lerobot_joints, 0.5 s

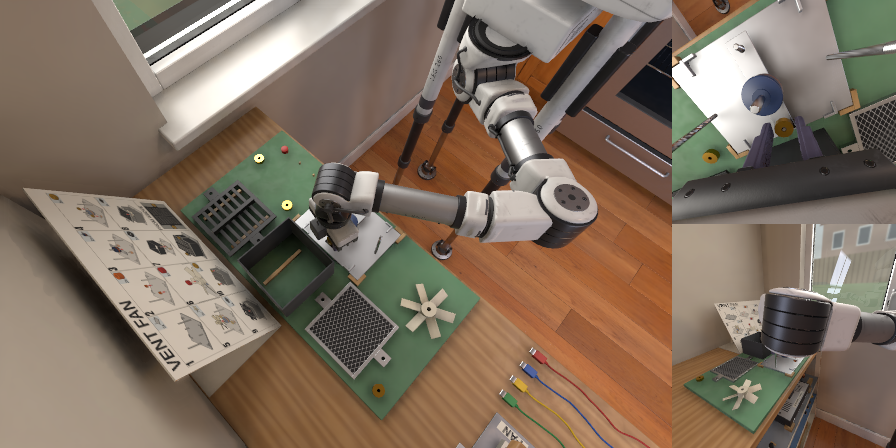R joints -58 99 87 115 82 89 -45, 689 -2 871, 2 1 -100, 21 98 1, 31. Torso joints 555. Base. Camera 896 201 1625, -29 -27 -92, -71 70 2
{"j1.pos": -57.5, "j2.pos": 98.9, "j3.pos": 86.8, "j4.pos": 114.6, "j5.pos": 81.7, "j6.pos": 89.0, "j7.pos": -45.5, "grip.pos": 29, "t1.pos": 555.1, "forward.pos": 0.0, "left.pos": 0.0, "turn_left.pos": 0.0}

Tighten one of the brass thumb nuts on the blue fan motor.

{"j1.pos": -57.1, "j2.pos": 102.5, "j3.pos": 89.1, "j4.pos": 114.3, "j5.pos": 79.4, "j6.pos": 86.0, "j7.pos": -106.0, "grip.pos": 0, "t1.pos": 555.8, "forward.pos": 0.0, "left.pos": 0.0, "turn_left.pos": 0.0}
